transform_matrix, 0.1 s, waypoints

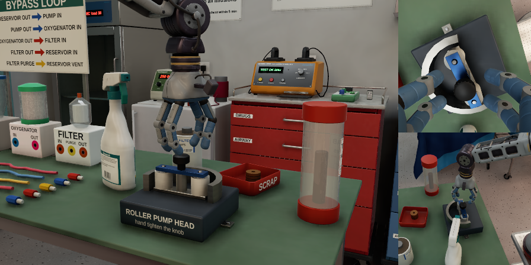R 648 -238 166, 0 0 -100, -92 39 0, 49, tips 18 -33 146, 18 32 147, -18 32 146, -18 -32 146. Base. Camera -42 -624 352, 87 45 -20, 46 -89 0
matrix: -0.387 -0.922 0.002 0.648 -0.922 0.387 -0.003 -0.238 0.002 -0.003 -1.000 0.166; gripper: 0.049; thumb: 0.018 -0.033 0.146; index: 0.018 0.032 0.147; middle: -0.018 0.032 0.146; ring: -0.018 -0.032 0.146
base: 0.000 0.000 0.000

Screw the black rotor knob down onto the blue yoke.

matrix: -0.372 -0.928 0.000 0.649 -0.928 0.372 -0.001 -0.238 0.001 0.000 -1.000 0.186; index: 0.018 0.033 0.147
